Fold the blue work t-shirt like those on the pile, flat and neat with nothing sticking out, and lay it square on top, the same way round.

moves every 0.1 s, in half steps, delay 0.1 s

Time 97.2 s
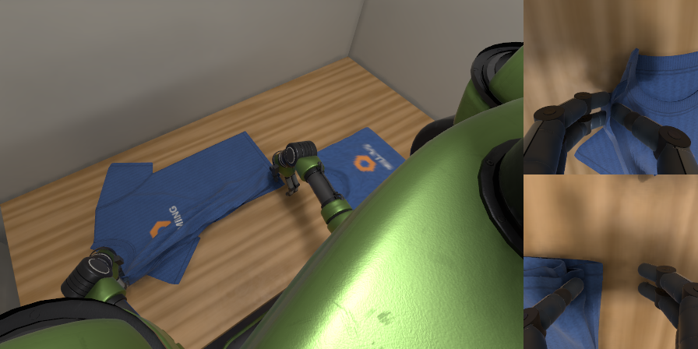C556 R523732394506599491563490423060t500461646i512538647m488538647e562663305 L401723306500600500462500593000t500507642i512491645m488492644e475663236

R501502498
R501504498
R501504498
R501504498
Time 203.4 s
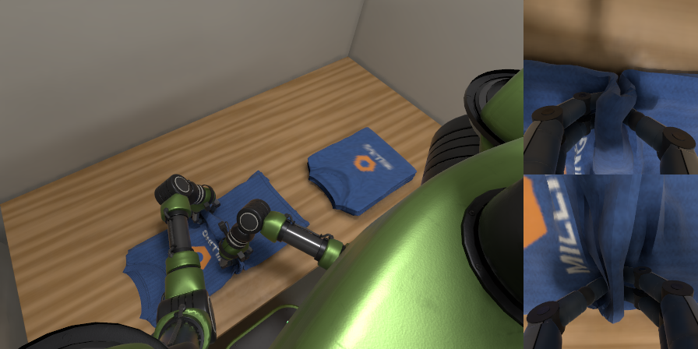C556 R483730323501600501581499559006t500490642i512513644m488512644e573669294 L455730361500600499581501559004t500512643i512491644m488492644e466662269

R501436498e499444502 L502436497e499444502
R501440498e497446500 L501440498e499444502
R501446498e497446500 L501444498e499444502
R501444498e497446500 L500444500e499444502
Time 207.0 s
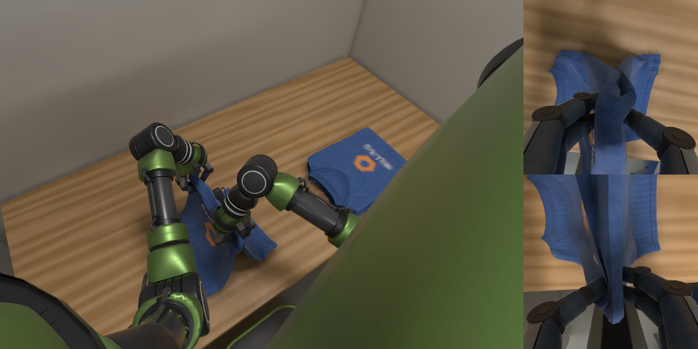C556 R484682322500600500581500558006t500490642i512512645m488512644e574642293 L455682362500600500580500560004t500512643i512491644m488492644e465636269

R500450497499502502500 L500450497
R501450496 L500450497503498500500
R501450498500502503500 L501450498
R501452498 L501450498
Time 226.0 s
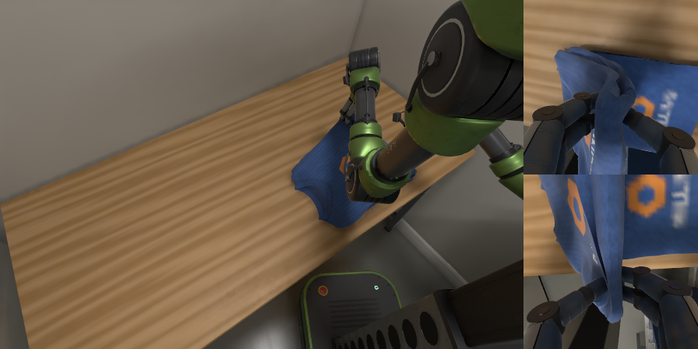C556 R603681385485599492584517551006t500489642i512512644m488511644e670643326 L576680427486599490582517554004t500512643i512491644m488492644e563640339

R453498480499488502500 L438498470500488500500 B504495476
R456500483500490500500 L440500471499490502500 B504495477
R456498483500490500500 L440500474500490503500 B504495477
R457500484500490500500 L442500475500490503500 B503495478
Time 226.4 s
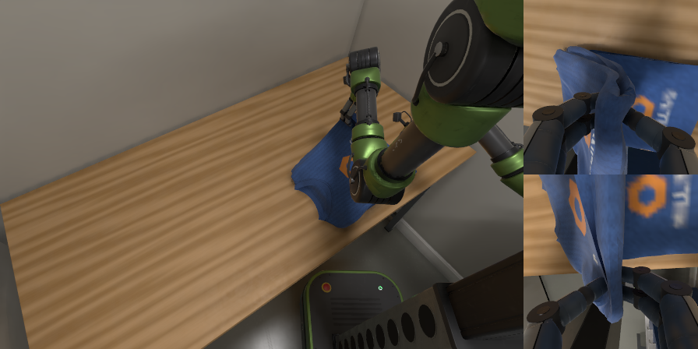C556 R603680385485598492584517551006t500489642i512512644m488511644e672643327 L576680427486599490582517554004t500512643i512491644m488492644e566641339

R459498482499490502500 L443498473500490500500 B503495478
R460498483500490503500 L446498473500490500500 B503495479
R463498483502490501500 L449496475500490500500 B503495480
R466498485500490500500 L452498478500490500500 B502495482
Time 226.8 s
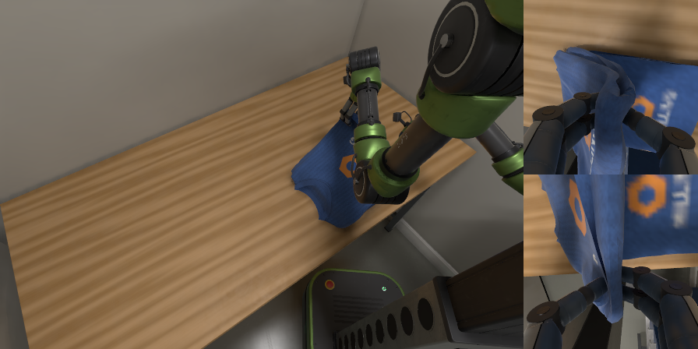C556 R603680385484598492584518551006t500489642i512512644m488511644e673642327 L576680427486599491583517554004t500512643i512491644m488492644e569642339

R466498485500492500500 L454498479500492500500 B502496482
R468498486499492502500 L455498480500492500500 B502496483
R468500486500492500500 L458498479499492502500 B503497484
R471500489500492500500 L460498481499492502500 B503497485
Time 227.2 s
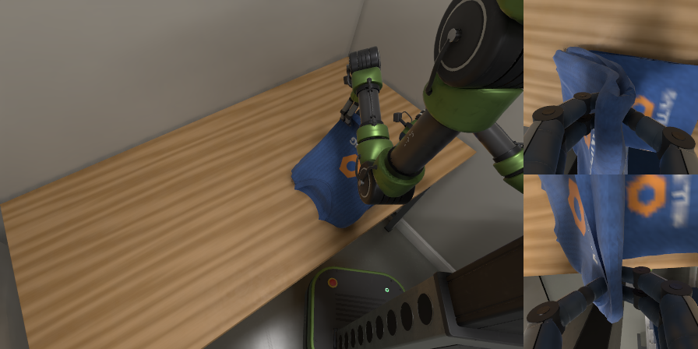C556 R603680385485598492584517551006t500489642i512512644m488511644e674642327 L577680427486599491583517554004t500512643i512491644m488492644e571642339

R474498488500494500500 L463498483 B502497486
R477498491499494502500 L467498484500494500500 B502497487
R479498488 L472498484500494500500 B502497489
R481498489502494501500 L475498484 B502497490
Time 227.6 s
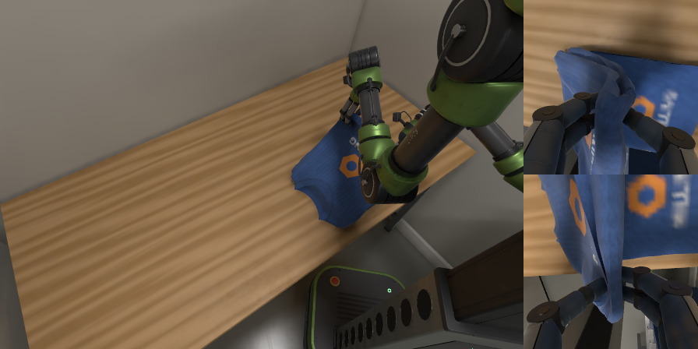C556 R603680385485598492584517551006t500489642i512512644m488511644e674642328 L576680428486598490583517554004t500512643i512491644m488492644e574643339

R483498493 L477498488502496501500 B501498491
R486498492500496500500 L478498489502496501500 B501498492
R488498493 L481498491 B501499493
R489500495500498500500 L484498491500496500500 B501499494
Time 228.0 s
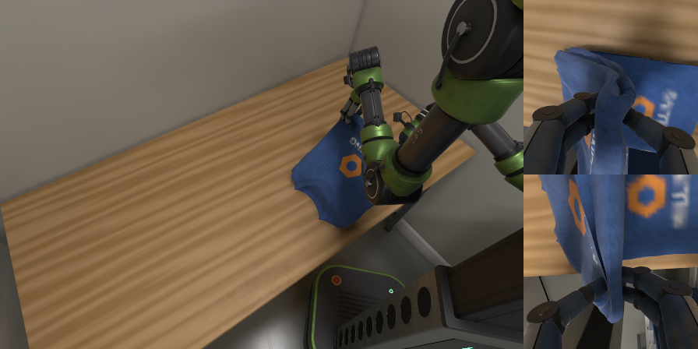C556 R603680385485598492584517551006t500489642i512512644m488511644e675641328 L576680427485599491582517554004t500512643i512491644m488492644e576643339

R494500495500498500500 L490498493 B500499496
R495500496 L492498494 B500499497
R496498495
R499498494
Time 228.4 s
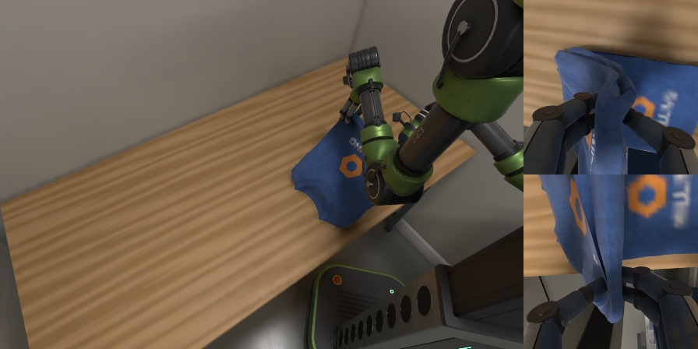C556 R603681385485599492584517551006t500489642i512512644m488511644e675641328 L576680427486599491582517554004t500512643i512491644m488492644e576643339

hold
hold
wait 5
R506504502499500502500 L506504502499500502500
R511510505498500503500 L511510505
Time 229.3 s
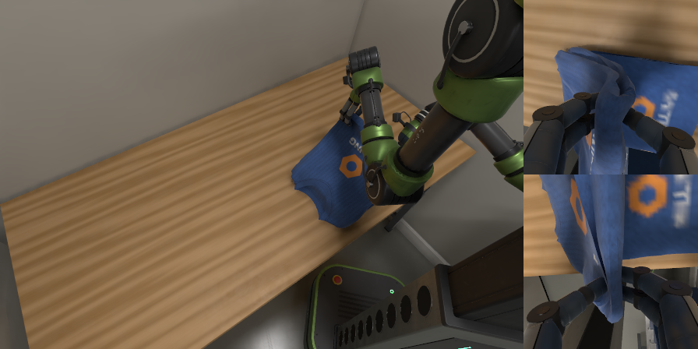C556 R603681385485598492584517551006t500489642i512512644m488511644e675641328 L576680427486598491582517554004t500512643i512491644m488492644e576643339

R516516509496500505500 L517516507498500503500
R520518510498498506500 L519518509496500505500
R522522511498498506500 L520520510496500505500
R522522511498498506500 L519520511496500505500
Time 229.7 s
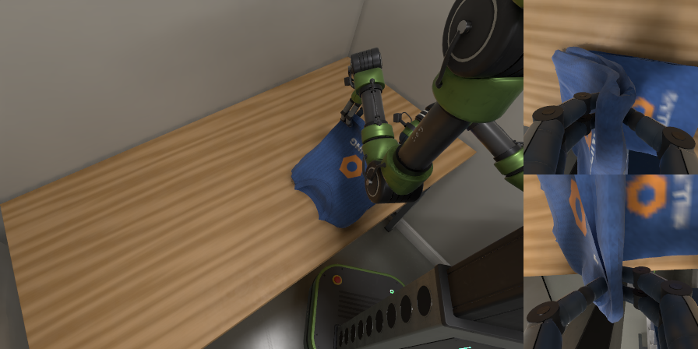C556 R604683386483598490584520551006t500489642i512512644m488511644e675641328 L578683428484598489582519554004t500512643i512491644m488492644e576643340

R523524512496500505500 L521522512496500505500
R523524512495500506500 L523522512497500508500
R524524515495500506500 L523524512497500508500
R524524515495498506500 L525524513495500506500
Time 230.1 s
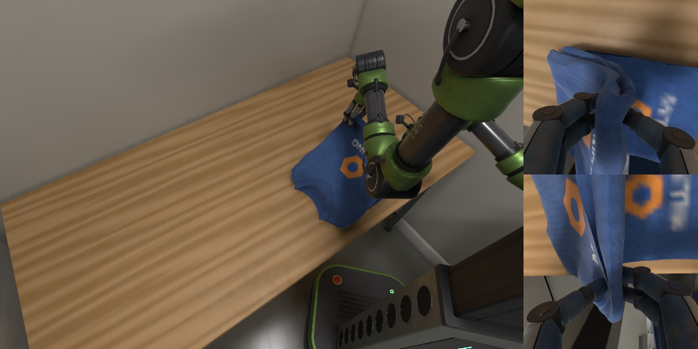C556 R608687389480597488583523551006t500489642i512512644m488511644e676641329 L581687431481597487581523553004t500512643i512491644m488492644e577643343

R525526516495498506500 L524526515495500506500
R527526514497498508500 L525526516495500506500
R527528514497500508500 L525526516495500506500
R528528516497500508500 L525526516495500506500
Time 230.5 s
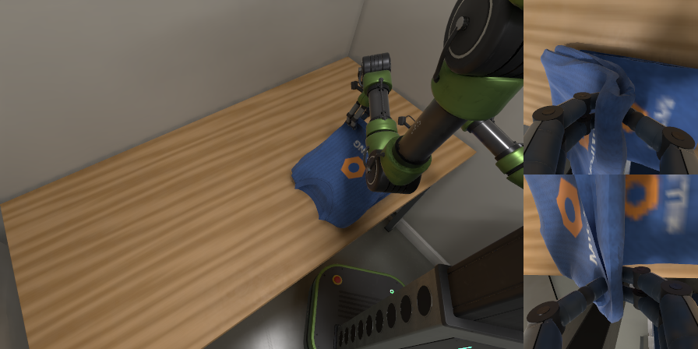C556 R612691392476596485581528551005t500489642i512512644m488511644e677641331 L585691433477596484580528553004t500512643i512490644m488491644e578642347

R528528516494500508500 L527528514495500506500m500519491
R528528516494500508500 L527528514496500509500
R527528517494500508500 L527528514496500509500
R527528517496500509500 L527526517496500509500
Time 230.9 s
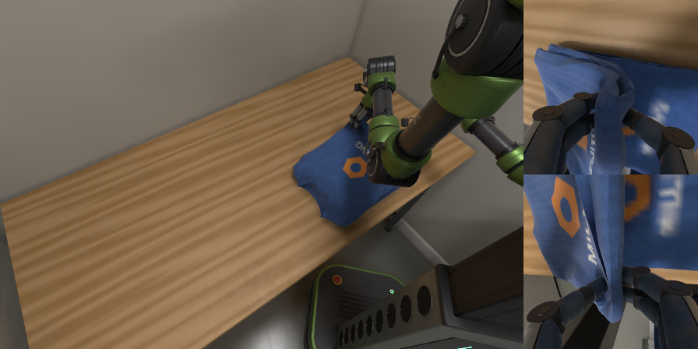C556 R616696395471594482580533550005t500489642i512512644m488511644e677641333 L589696436473594481579533552004t500511643i512490644m488491645e579641352

R528526516496498509500 L527526517495500506500
R528526516494500508500 L528526516495500506500
R527526514494500508500 L527526514495500506500
R527528514494500508500 L527526514494500508500
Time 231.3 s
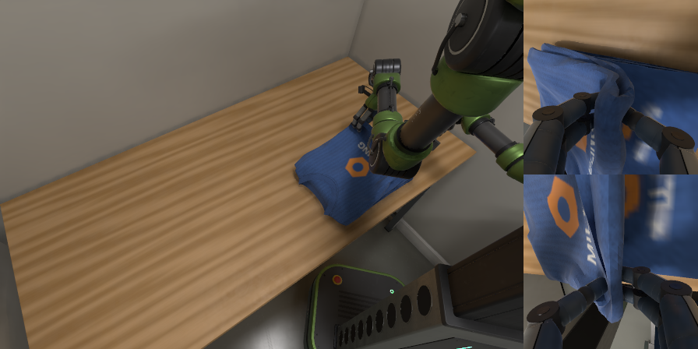C556 R621701398467592480578539550005t500489642i512512644m488511644e678640336 L593701439468592478577539551004t500511643i512490645m488491645e581640357

R527526514495500506500 L525526516496500509500
R527526514495500506500 L525524516494500508500
R525524516495500506500 L524524515495500506500
R524524515494500508500 L524522515495500506500
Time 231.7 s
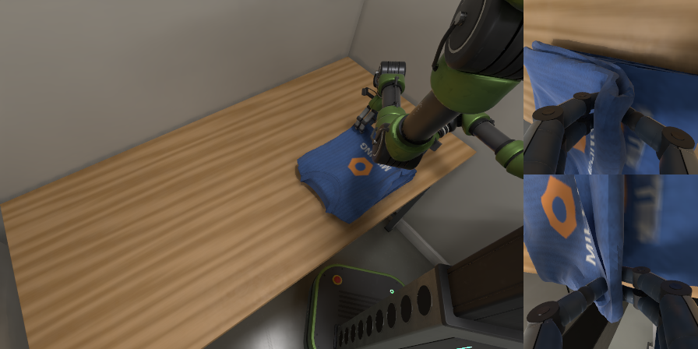C556 R625706400463590476576544548005t500489642i512512644m488511644e678638341 L597706442463590475575544549004t500511643i512490645m488491645e584638364

R524524515494500508500 L525524513497500508500
R523522512494500508500 L525522513497500508500
R523522512497500508500 L522522514497500508500
R522520511497500508500 L521520512495500506500
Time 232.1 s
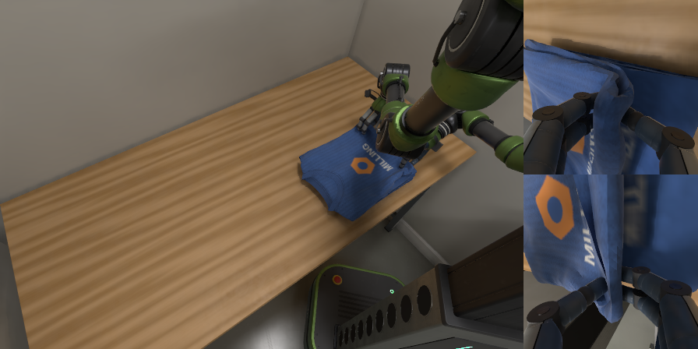C556 R628710403459587473574549546005t500489642i512512644m488511644e679636348 L601710445460587472573549548003t500511643i512490645m488491645e587636370

R519520511495500506500 L521518512495500506500t500477487
R519518511495500506500 L519516511495500506500
R517516510496500505500 L520516510496500505500
R519516509496500505500 L517516510496500505500
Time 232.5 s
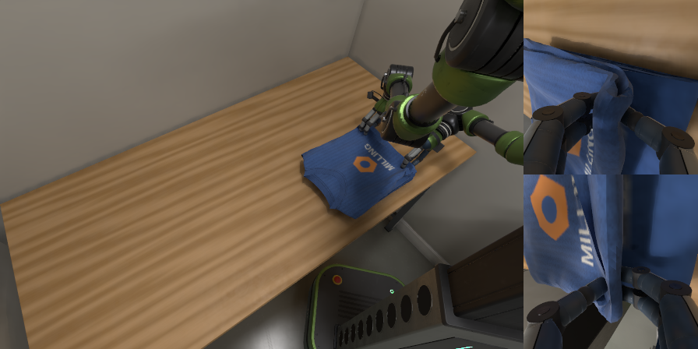C556 R632713406455584471572554545005t500489642i512512644m488511644e679633354 L604713447456584470571553547003t500511642i512490645m488491645e590632377

R516514509496500505500 L516514509496500505500
R515512506496500505500 L512512507496500505500
L509506504
R506502499
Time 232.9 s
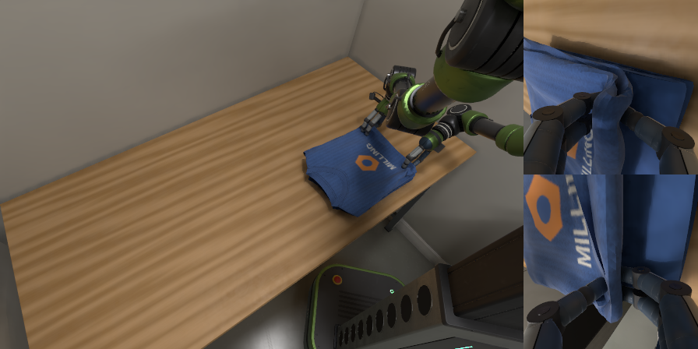C556 R634716407452582469570557544005t500489642i512511644m488511644e680629362 L607716449453582467569557545003t500511642i512490645m488491645e594628383

hold
hold
hold
Ri500482492
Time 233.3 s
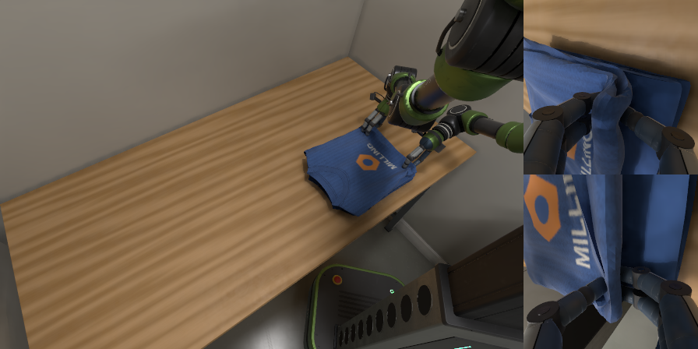C556 R635717408452582469569557543005t500489642i512511644m488511644e680628364 L608717449453582467569557545003t500511642i512490645m488491645e594627384

hold
L501498498
R504498498 L504498498
L504498498
hold
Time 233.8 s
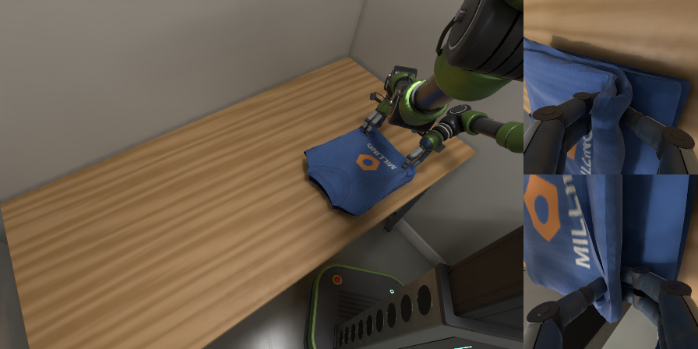C556 R635717408452582469570557543005t500489642i512511644m488511644e680628364 L608717449453582467569557545003t500511642i512490645m488491645e595627384

hold
L501498498
R503498500501500498500 L503500500
R504500501 L504500501503500500500
R505500504502500497500 L506500502
R505500504502500497500 L506502502502500497500
